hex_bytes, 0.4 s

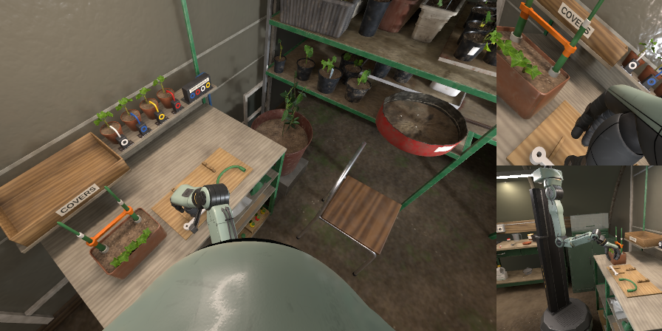R -229 814 371, -7 100 5, -87 -9 49, 26, tips 19 33 148, 28 78 150, 5 79 149, -16 79 145. Base. Camera 929, 0 81 58, 100 0 0

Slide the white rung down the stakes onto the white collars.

6FC7859E27E680581AC4E800800800800800800800800800800800800800800800
